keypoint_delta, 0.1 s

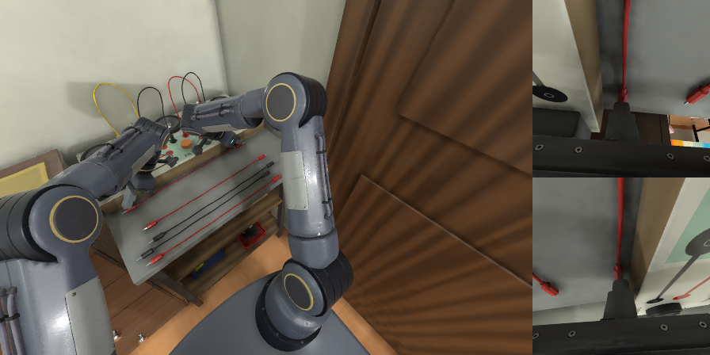R -103 513 596, 40 76 51, -71 -9 69, 0. L -396 515 325, -47 77 -43, 68 1 -73, 0. Base. Camera 545, 0 77 63, 100 0 0

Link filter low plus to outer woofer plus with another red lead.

R497505503503500496503501497 L499505501 B500500500
